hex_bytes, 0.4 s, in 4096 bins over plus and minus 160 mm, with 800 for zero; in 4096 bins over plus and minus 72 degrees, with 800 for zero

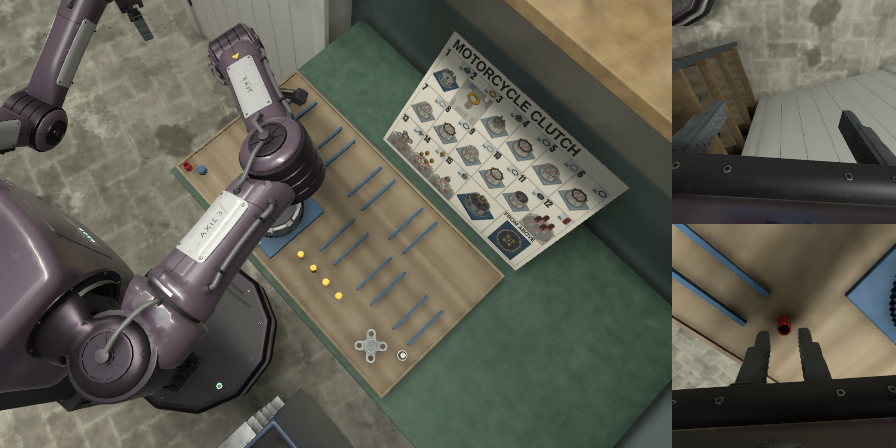R -147 994 493, 0 100 0, -4 0 -100, 27. L -428 930 730, 0 100 0, -39 0 92, 110. Base. Camera 1056, 1 97 26, 100 -1 0

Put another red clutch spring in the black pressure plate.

80D7F6917800800800C19800800800800800800000800800800
